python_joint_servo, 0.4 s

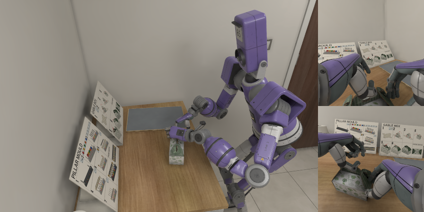R joints 35 14 -27 134 5 -89 58, 442 -34 95, 12 46 -88, 97 -24 0, 26, tips 16 26 124, 21 67 126, 4 67 126, -13 68 122. L joints 60 43 -49 120 33 -39 56, 503 1 139, 15 -63 -76, -90 24 -37, 13, tips 17 -28 105, 17 -68 108, 6 -44 74, -10 -40 66. Torso joints 406. Base. Camera 683 949 948, -10 -84 -54, -99 13 -3
right.servo_j([0.604, 0.239, -0.468, 2.342, 0.089, -1.547, 1.007])
right.gripper.move(0.026)
right.move_thumb(0.016, 0.026, 0.124)
right.move_index(0.021, 0.067, 0.126)
right.move_middle(0.004, 0.067, 0.126)
right.move_ring(-0.013, 0.068, 0.122)
left.servo_j([1.050, 0.744, -0.862, 2.095, 0.575, -0.673, 0.976])
left.gripper.move(0.013)
left.move_thumb(0.017, -0.028, 0.105)
left.move_index(0.017, -0.068, 0.108)
left.move_middle(0.006, -0.044, 0.074)
left.move_ring(-0.010, -0.040, 0.066)
torso.move(0.406)
base.move(0.000, 0.000, 0.000)

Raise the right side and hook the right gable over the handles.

right.servo_j([0.610, 0.225, -0.485, 2.325, 0.077, -1.546, 1.009])
right.gripper.move(0.025)
right.move_thumb(0.016, 0.025, 0.124)
right.move_index(0.020, 0.064, 0.125)
right.move_middle(0.004, 0.067, 0.125)
left.servo_j([1.044, 0.742, -0.862, 2.091, 0.568, -0.667, 0.975])
left.gripper.move(0.014)
left.move_thumb(0.016, -0.026, 0.106)
left.move_index(0.017, -0.067, 0.108)
left.move_middle(0.006, -0.043, 0.073)
